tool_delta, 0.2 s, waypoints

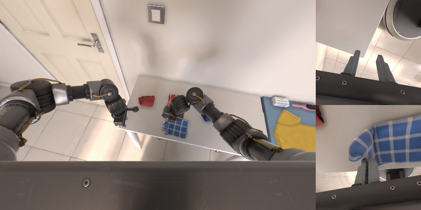R 61 773 341, -23 97 5, 94 23 -25, 3. L -194 750 318, 0 100 0, -6 0 -100, 38. Base. Head 0 60. Camera 1623, 0 87 50, 100 0 0

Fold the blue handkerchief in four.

R501515496507500500503 L500500500 B500500500
